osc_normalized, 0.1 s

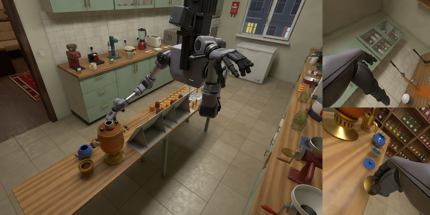R 401 -526 63, 0 0 -100, 100 0 0, 10, tips 15 34 124, 22 60 125, 5 59 126, -11 40 60, -27 38 54. L 511 433 867, 27 67 -69, -50 -51 -69, 96, tips 15 12 123, 26 -105 124, 5 -106 125, -16 -106 122, -40 -102 103. Base. Camera 1112 594 1117, -66 -51 -55, -63 77 4

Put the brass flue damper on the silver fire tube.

[0.035, 0.055, 0.111, -0.002, 0.000, 0.025, 1.00, 0.000, 0.006, -0.003, 0.000, -0.009, -0.004, 0.000, 0.000, 0.000, 0.000, 0.000, 0.000, 0.000, 0.004, -0.008, 0.000, 0.000, 0.000, 0.000, 0.000, 0.000, -1.00, 0.000, 0.000, 0.000, 0.000, 0.000, 0.000, 0.000, 0.000, 0.000, 0.000, 0.000, 0.000, 0.000, 0.000, 0.000, 0.000, 0.000, 0.000]
